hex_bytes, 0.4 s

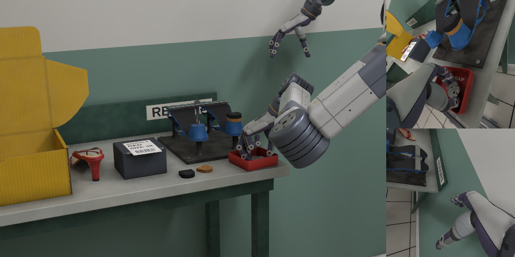R 321 244 1830, 0 100 0, -97 0 23, 96, tips 15 -12 123, 21 106 124, 4 106 125, -13 107 122, -28 104 102. L 163 473 1424, 0 100 0, 96 0 -29, 34, tips 15 -20 124, 24 -69 125, 6 -69 125, -10 -43 56, -22 -41 51. Base. Camera 494, -1 26 97, 100 3 0

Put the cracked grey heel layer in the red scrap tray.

8008008008008008000008008008008008008008008008008008008008008008007F37E96DE8008008005A37F58BA80180271780080171780080481383F80481B81C800800800
